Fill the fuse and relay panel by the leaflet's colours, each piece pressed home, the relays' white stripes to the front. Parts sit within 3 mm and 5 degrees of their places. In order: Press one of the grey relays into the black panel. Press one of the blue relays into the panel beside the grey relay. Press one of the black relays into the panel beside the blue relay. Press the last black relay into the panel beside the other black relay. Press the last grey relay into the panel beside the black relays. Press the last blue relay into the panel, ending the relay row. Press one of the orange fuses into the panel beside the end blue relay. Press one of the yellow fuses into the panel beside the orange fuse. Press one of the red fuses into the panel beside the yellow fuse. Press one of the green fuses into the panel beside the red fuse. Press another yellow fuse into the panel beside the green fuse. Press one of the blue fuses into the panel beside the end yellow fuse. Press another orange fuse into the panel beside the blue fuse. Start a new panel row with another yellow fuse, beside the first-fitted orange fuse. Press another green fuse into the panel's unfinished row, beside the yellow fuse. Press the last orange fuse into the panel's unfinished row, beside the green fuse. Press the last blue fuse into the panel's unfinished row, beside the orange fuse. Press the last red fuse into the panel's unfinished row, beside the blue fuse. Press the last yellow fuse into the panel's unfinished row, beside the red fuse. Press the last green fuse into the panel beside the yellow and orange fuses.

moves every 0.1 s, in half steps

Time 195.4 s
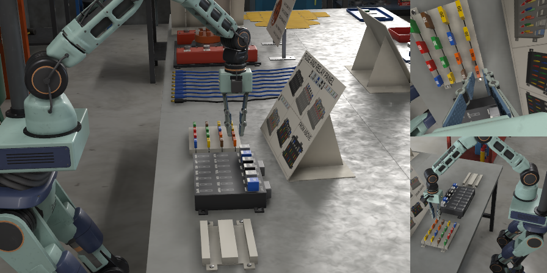C521 R522673715500600500600500503023e465553670

hold
R500500500
R500504500
R499516502
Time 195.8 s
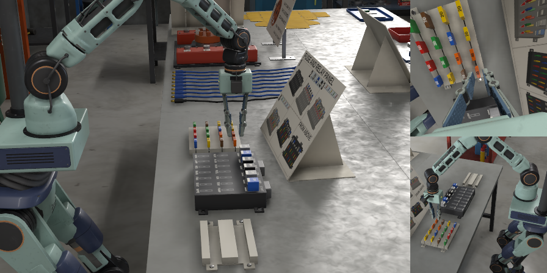C521 R522674715500600500600500503024e465553670

R498528504
R498530504
R497524501500500500477
R498512499
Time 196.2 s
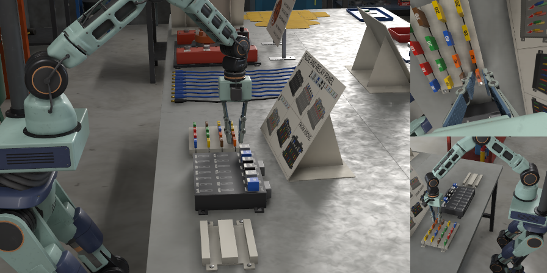C521 R521680715500600500600500503019e467556672

R500504500
hold
R502500501500502500500
hold
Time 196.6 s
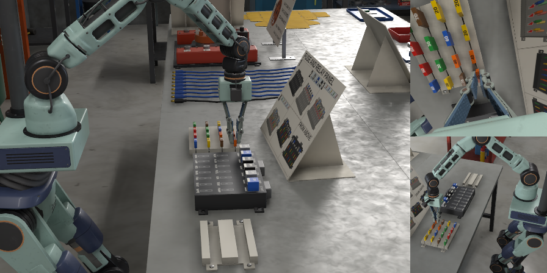C521 R522680715500600500600500503008e467556672

R500500500
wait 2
R500478500
R500454500500502500500
R501432498500512500500
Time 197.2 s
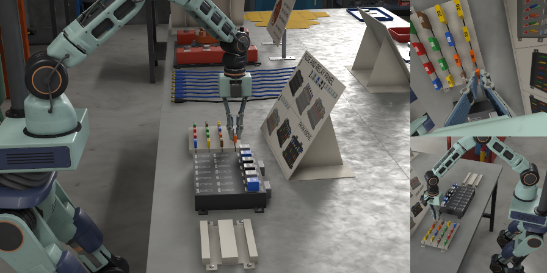C521 R522675715500600500600500502008e466553671

R498424492500524500500
R498428467500534500500
R497446439499538502500
R496472420499540502500
